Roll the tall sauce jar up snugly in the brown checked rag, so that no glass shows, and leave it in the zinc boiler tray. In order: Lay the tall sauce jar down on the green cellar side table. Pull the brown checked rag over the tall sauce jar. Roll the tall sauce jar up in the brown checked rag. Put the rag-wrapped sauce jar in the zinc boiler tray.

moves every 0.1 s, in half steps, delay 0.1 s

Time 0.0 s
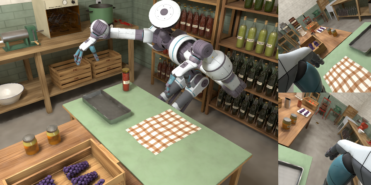C530 R409677672500600500410500456119t521486652i530630654m506630655e424660792 L554671562501600500590499544119t521514652i530370654m506370654e652693608

hold
B499501500
B497505501
B495510502
B492514503
B489519504
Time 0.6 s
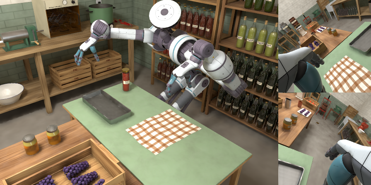C530 R410677671500600500410500456119t521486652i530630654m506630655e426661791 L556671561501600500590499544119t521514652i530370654m506370654e654693607

B487523505
B485527506
B483530507
B481533508
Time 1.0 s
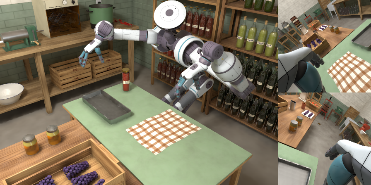C530 R421677662500600500411500455119t521486652i530630654m506630655e434660782 L568671555501600500589499546119t521514652i530370654m506370654e665693602

B480535508
B479537508
B479538508
B478539509
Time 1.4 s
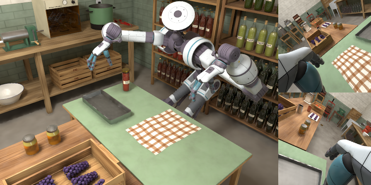C530 R437677649500600500412500452119t521486652i530630654m506630655e448660769 L587671545501600500588499548119t521514652i530370654m506370654e683693595

B478538509
B479537508
B480536508
B481534507
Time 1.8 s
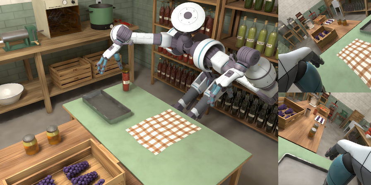C530 R456677634500600500413500450119t521486652i530630654m506630655e463660756 L608671534500600500587499550119t521514652i530370654m506370654e703694587

B482531507
B484528506
B486525506
B488521505
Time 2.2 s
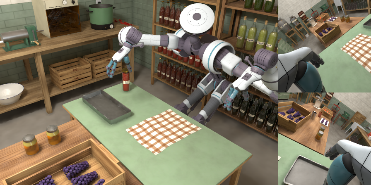C530 R472677623500600500414500449119t521486652i530630654m506630655e476660744 L626671526500600500586499552119t521514652i530370654m506370654e719694581

B490517504
B493512502
B496507501
hold
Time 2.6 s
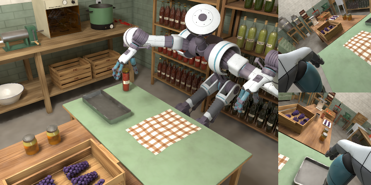C530 R481677617500600500415500448119t521486652i530630654m506630655e484660738 L636671522500600500585499553119t521514652i530370654m506370654e729694577

hold
hold
hold
hold
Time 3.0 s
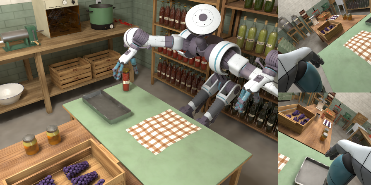C530 R481677617500600500415500448119t521486652i530630654m506630655e484660738 L636671522501600500585499553119t521514652i530370654m506370654e729694577

R496504520494498495500t500501500i500499500m500499500 L490508502t500499500i500501500m500501500
R489512546485498490500t500504501i500496501m500496500 L478514505t500496501i500504501m500504500
R477514573477498483500t500504501i500495501m500495500 L464520509t500493501i500507501m500508500
R473510590474496481500t500506501i500494501m500495500e489554627 L457522511t500491501i500509501m500510500
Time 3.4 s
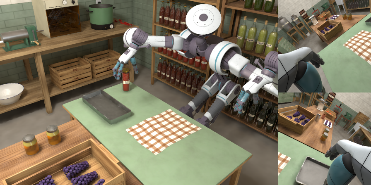C530 R480678620503600496415500447119t521488652i530628654m506629654e483664744 L635673522500600501585499553119t521512652i530372654m506371654e729693577

R471502599471496478500m500495500 L454528511500502500500t500490500i500510500m500510500
R473492603470496477500t500505501m500499500 L451534511t500490500i500510500m500510500
R470486606470494474500t500512502i500494501m500496500 L448538511499502502500t500490500i500510500m500511500
R467482606470494474500t500501500i500501500m500499500e525544637 L446542511t500489500i500510500m500511500
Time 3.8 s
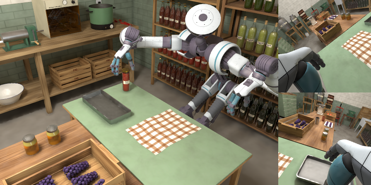C530 R475679639517596476417501444107t522494653i530622655m506623654e482676771 L625679524501600501585499552094t522499653i530385655m506384654e728692576

R466482608468494476500t500506500i500497500m500497500e535538638 L446542511t500489500i500510500m500511500
R467484606468496476500t500494499i500502499m500499500e542536630 L447542513t500489500i500510500m500511500
R470492606468496476500m499500500e550538627 L450544512t500499500i500501500m500501500
R470502603468496476500m500501500e555534618 L448546511500502500500t500490499i500507499m500504499
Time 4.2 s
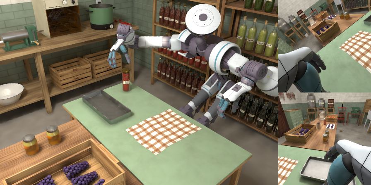C530 R469675661534584457420502441099t522500654i530619655m506621654e489684800 L614688526501600500586499552068t522486653i530398655m506398654e727690575

R471516602468496476500e563532617 L448546511t499500500i500502500m500503500
R472532597468496476500e568530611 L450546512t500497500i500504500m500505500
R475550591470494477500e569520601 L453546512499502502500t500495500i500504500m500501500
R478566584471494478500e568508592 L456546512t500499500i500501500m500501500
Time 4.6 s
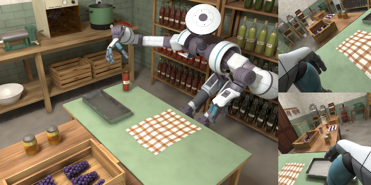C530 R465677681548566442422502438106t521494654i530621655m506621654e501691824 L603698529501600500586499551060t521482653i530402655m506402654e726687573

R485580574474496478500e563506577 L456546512t500499500i500502500m500501500
R488592563477498481500 L456546512t500501500i500499500
R490600555480498483500 L457546511
R493606549482498484500 L457546511500502503500
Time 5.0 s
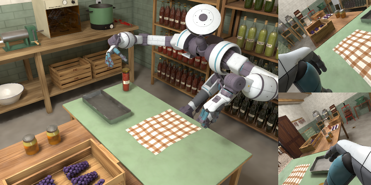C530 R462692696559546433424501435106t521494654i530621655m506621654e514693841 L594708531501600500587499550055t521480653i530405655m506404654e723683571

R496604539483498486500 L462542510
R498598533485498490500 L468538510
R499582526488498492500 L475530508
R500564521491498492500 L479524506
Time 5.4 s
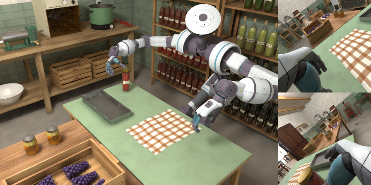C530 R462712705563531429425500433106t521494654i530621655m506621654e521699846 L586717534500600500587500549056t521480653i530404655m506404654e720680569

R501538511e510532498 L489516504
R502516504498498499500
hold
hold
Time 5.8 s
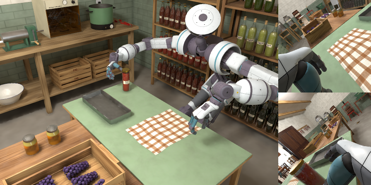C530 R462721708565526429426500433106t521494654i530621655m506621654e524705846 L583720534500600500587500549056t521480653i530404655m506404654e718678568

R513502485i500499500m500499500e501512496
R526508470t500503500i500496500m500495500e504526493
R536512457t500507500i500492500m500492500e502526491
R539514454t500509500i500490500m500490500 L500500500
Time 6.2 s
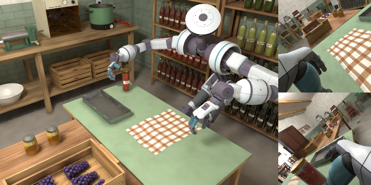C530 R464722705565526429426500432104t522495654i530619655m506620654e524708845 L583720534500600500587500549056t521480653i530404655m506404654e719678568

R539512454t500510500i500490500m500490500
R535512459t500510500i500490500m500489500
R529508467t500509500i500490500m500489500
R523506473t500509500i500489500m500489500
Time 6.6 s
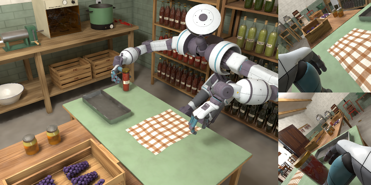C530 R472725696565526429426500432079t522507654i530606655m506607654e523712843 L583720534500600500587500549056t521480653i530404655m506404654e718678568

R513506485t500509500i500489500m500489500
Rt500509500i500489500m500489500
Rt500509500i500495500m500494500
Rt500502499m500499499
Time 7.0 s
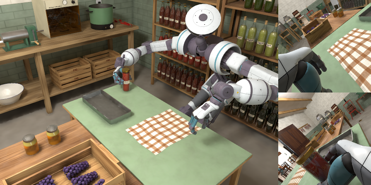C530 R475726692565526429426499432056t522517654i530593655m506594655e523713842 L583720534500600500587500549056t521480653i530404655m506404654e718678568

Rt501515498i500491498m500496498
Rt501526495i500484496m500492497
Rt502529495i500482496m500491498
Rt502531494i500480496m500488498
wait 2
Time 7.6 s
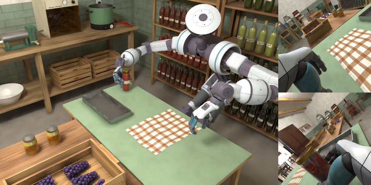C530 R476726692565526429426499432053t522519653i530591654m506593654e523713842 L583720534500600500587500549056t521480653i530404655m506404654e718678568

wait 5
R499498502
hold
hold
R499500502
hold
R500496500
R503478497
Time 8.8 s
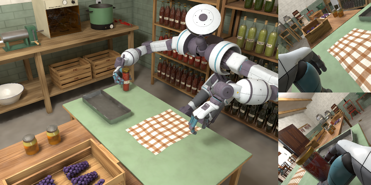C530 R475725692565526429426500432053t521518653i530591655m506592655e523713842 L583720534500600500587500549056t521480653i530404655m506404654e718678568

R505454491
R512434474505500504500
R520430454511500509500
R531452429517500514500t505531494e457480464
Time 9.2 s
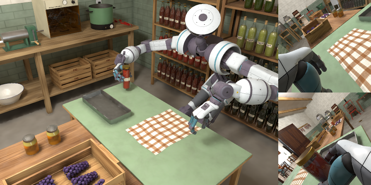C530 R477716688565529429426500432053t520519653i530590655m506593655e521710842 L583720535500600500587500549056t521480653i530404655m506404654e718678568

R539480415524500518500e455508445
R542498404527502521500e449518430
R542500402527502523500
R546500397529502525500
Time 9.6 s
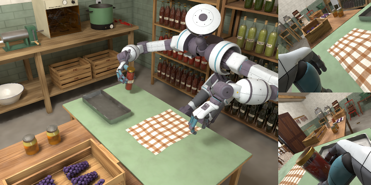C530 R484714671559549436426502433053t520519653i530590655m506593655e512710831 L583720534500600500587500549056t521480653i530404655m506404654e718678568

R548502394530502526500
R548502391530502526500t506531494
R548502391530502526500
R548502391529502527500e443496351
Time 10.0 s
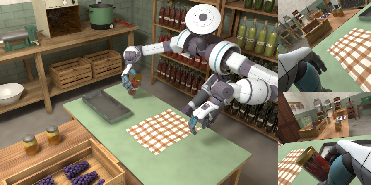C530 R493716649548571448425502434053t521518653i530591655m506592655e498712808 L583720534500600500587500549056t521480653i530404655m506404654e718678568

R550504392529502527500e449484344
R550504392530502526500e459476336
R548504391530500526500e469468329
R548506391532500527500e480460326
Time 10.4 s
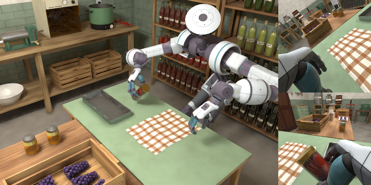C530 R503718627532588464423502436053t522518653i530591655m506592655e488710776 L583720534500600500587500549056t521480653i530404655m506404654e718678568

R550508392532502527500e495454325
R551506391530502526500e507448325
R551506391530502526500e519434327
R548508391530502526500e531424332
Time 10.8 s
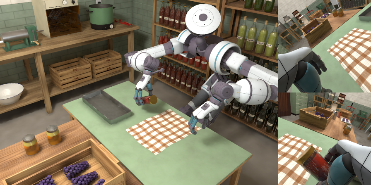C530 R512720605515598484422502437053t523518653i530591655m506592655e487700739 L583720534500600500587500549056t521480653i530404655m506404654e718678568

R548506391530502526500t502531493i499480495e546424335
R548508391530500526500e563438340
R548510391529500525500e577446345
R544518399526500522500e583452363
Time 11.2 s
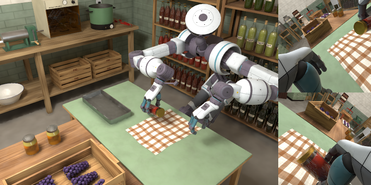C530 R521723583496600506421501438052t523518653i530591655m506592655e496686705 L583720534500600500587500549056t521480653i530404655m506404654e718678568

R541528409521502518500t501530494e582444386
R533538428514500515500e570464412
R521546447506500508500e551498443
R513550466e530524471
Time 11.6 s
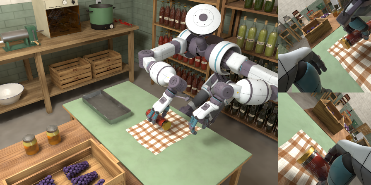C530 R529729565484597520421500439052t523518653i530591655m506592655e513676680 L583720534500600500587500549056t521480653i530404655m506404654e718678568

R508542478t500531494m501489496e520520480
R505528488
hold
R500498500
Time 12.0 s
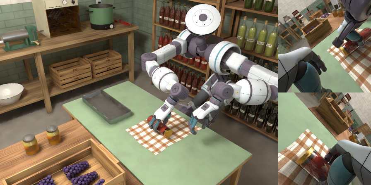C530 R530737561484597521421500439052t523518653i530591655m506592654e519680674 L583720534500600500587500549056t521480653i530404655m506404654e718678568

hold
hold
R502500501
R502504501
R500506500
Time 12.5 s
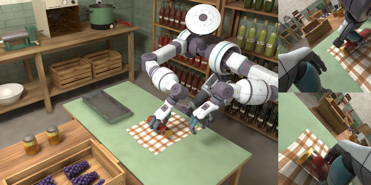C530 R531738561484597520421500439052t523518653i530591655m506592654e518680675 L583720534500600500587500549056t521480653i530404655m506404654e718678568

R500506500
R501508498t499531494m500489497
R503508500
R502508501
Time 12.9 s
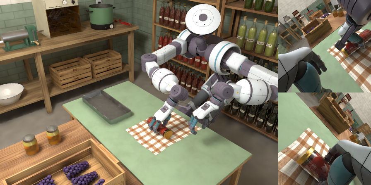C530 R531740561484597520421500439052t523518653i530591655m506592654e519682675 L583720534500600500587500549056t521480653i530404655m506404654e718678568

R500496500
hold
hold
hold
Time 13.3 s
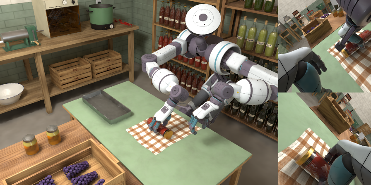C530 R531740561484597520421500439053t521518653i530590655m506592654e519682674 L583720534500600500587500549056t521480653i530404655m506404654e718678568

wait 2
R499494502t501525496i500485497m501491498
R500496503t500509499i500494499m500496499
Rt500499500i499500500m499500500
R502494501i500501500m500501500
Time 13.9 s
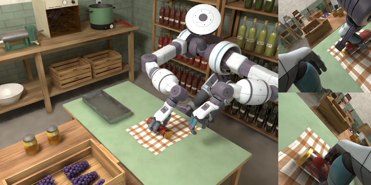C530 R530740561484597520421500439054t521517653i530591655m506592655e519682675 L583720534500600500587500549056t521480653i530404655m506404654e718678568

R500492500i500501500m500501500
R499488502t500501500i500501500m500501500
R494472508t499499500i500502500m500503500
R490450518t499496500i500507500m500507500 L500500503
